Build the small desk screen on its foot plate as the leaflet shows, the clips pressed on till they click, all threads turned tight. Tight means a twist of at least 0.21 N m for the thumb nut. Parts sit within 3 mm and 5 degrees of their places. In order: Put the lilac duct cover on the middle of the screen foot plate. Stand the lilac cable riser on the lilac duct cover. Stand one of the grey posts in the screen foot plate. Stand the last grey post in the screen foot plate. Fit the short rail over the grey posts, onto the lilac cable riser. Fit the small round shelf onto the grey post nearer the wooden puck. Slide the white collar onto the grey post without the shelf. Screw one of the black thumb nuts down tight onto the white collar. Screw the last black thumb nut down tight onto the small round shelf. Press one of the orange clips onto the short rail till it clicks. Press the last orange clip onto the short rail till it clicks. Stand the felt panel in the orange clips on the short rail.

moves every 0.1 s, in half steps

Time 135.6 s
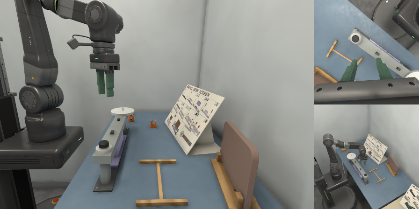C514 R459526387500600500429500571046e383430420

B499561501
B499565500
B500566500
B500564500
B500561501
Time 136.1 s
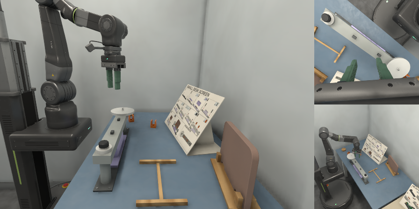C514 R456526422500600500429500571046e380430454

B499555500
B499547500
B500537500
B500526501
B500514500
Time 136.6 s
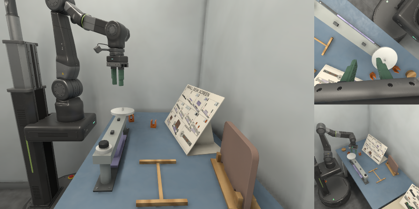C514 R455526443500600500429500570046e379430478

hold
hold
hold
hold
hold
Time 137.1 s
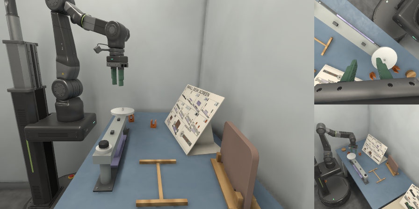C514 R455526442500600500429500571046e379430479

R515510524500486500500
R531522547500472500500
R547532566500464500500
R555536575500460500503
R561538579500458500500
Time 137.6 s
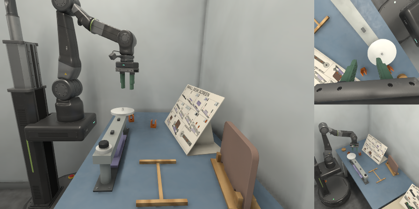C514 R465533457499600499412500548046e386430479

R561538579502460499500
R563540578502462499500
R562540576502460499500
R564540575502458499500
R564540575502456499500
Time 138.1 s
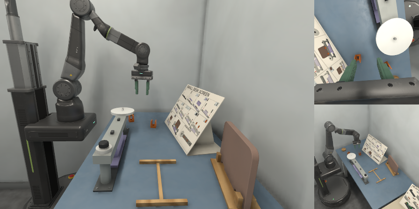C514 R482544478499600500401499511049e404434483

R563540578502452499500
R561538579501450497500
R561536579501452497503
R561534579500460500500
R563534578500476500500
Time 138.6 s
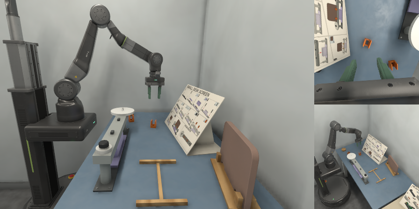C514 R499555499499600499404499471049e422442493

R564534575
R563534573502500499500
R563536573502502499500
R561538574502498499500
R560540573502490499500
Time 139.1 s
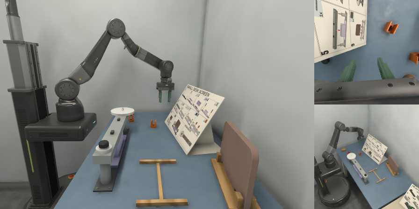C514 R515564518499600500405499469052e439454505

R558542569501482497500
R559544566501474497500
R563544562502468499500
R568546557500464500500
R573550550500462500500
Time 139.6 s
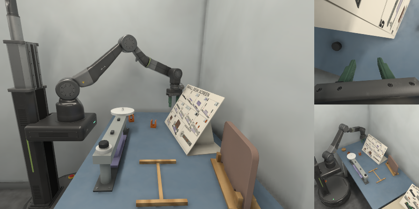C514 R534577537499600499418499443052e453473517

R577550541502462499503
R584550528502464499500
R584546520501466497500
R573538510501472497500
R554526504502480499500
